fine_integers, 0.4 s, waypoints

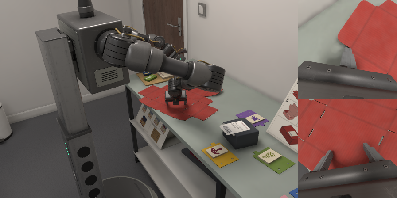R 462 -13 18, 34 50 -80, 83 -56 0, 90. L 724 227 54, 51 -42 -75, -78 -59 -21, 0. Base. Camera -273 -1158 809, 39 78 -48, 87 -48 -8
46159,-1291,1814,-24063,-12787,-8079,8982,72426,22697,5375,24751,-13586,10533,0,0,0,0

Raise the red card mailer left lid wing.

46088,-1298,532,-24168,-12868,-7854,9000,72708,22977,3775,24557,-13435,10282,19,-1,0,0
